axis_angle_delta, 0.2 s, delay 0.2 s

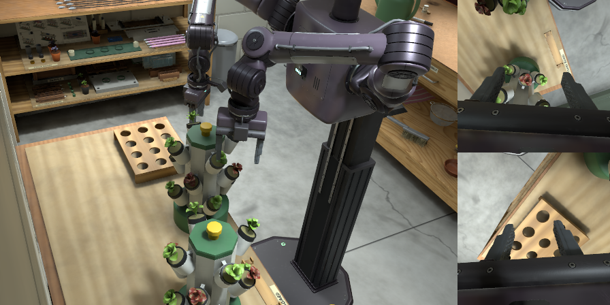R 357 -252 221, 0 0 -100, 74 68 1, 55. L 456 180 411, 0 0 -100, -85 52 0, 80. Base. Camera 951 952 1138, -41 -67 -62, -88 46 8

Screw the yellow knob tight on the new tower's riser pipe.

done
